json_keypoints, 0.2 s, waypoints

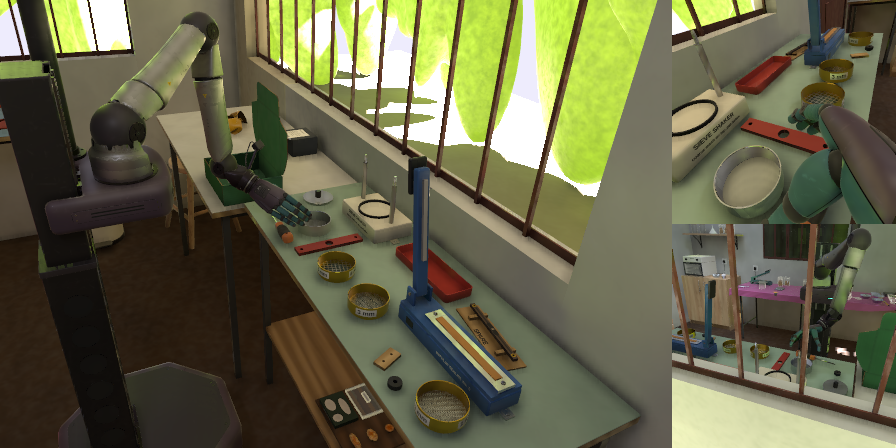R 497 40 83, 71 4 -70, 16 -98 11, 96, tips 15 -20 118, 21 114 119, 4 114 121, -13 115 117, -29 112 97. Base. Camera -1 -1207 803, 39 77 -50, 90 -43 3
{"arm": {"points": [411.9, 34.9, 167.1, 488.0, 96.7, 76.8, 506.5, -17.2, 89.1], "thumb": [14.8, -20.1, 118.1], "index": [21.0, 113.9, 119.4], "middle": [4.1, 114.5, 121.1], "ring": [-12.6, 115.2, 116.9], "little": [-28.6, 112.3, 96.6]}, "base": [0.0, 0.0, 0.000]}

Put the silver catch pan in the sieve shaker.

{"arm": {"points": [415.7, 35.6, 163.4, 491.4, 98.0, 73.2, 510.7, -15.7, 85.3], "thumb": [14.7, -20.1, 118.6], "index": [21.0, 113.1, 119.2], "middle": [4.4, 114.4, 120.4], "little": [-28.6, 112.4, 96.9]}}
